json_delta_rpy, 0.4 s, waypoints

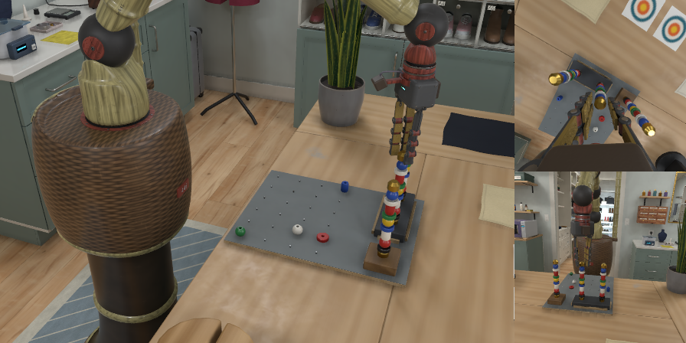R 735 44 232, -1 0 -100, 53 -85 0, 32. Base. Camera 800 -1042 833, -30 79 -53, 94 35 0

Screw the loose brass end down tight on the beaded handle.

{"arm": {"position": {"x": -0.3, "y": -0.4, "z": 0.1}, "rotation": {"roll": 0.1, "pitch": 0.0, "yaw": 52.6}}, "base": {"forward": 0.2, "left": 0.3, "turn_left": 0.0}}
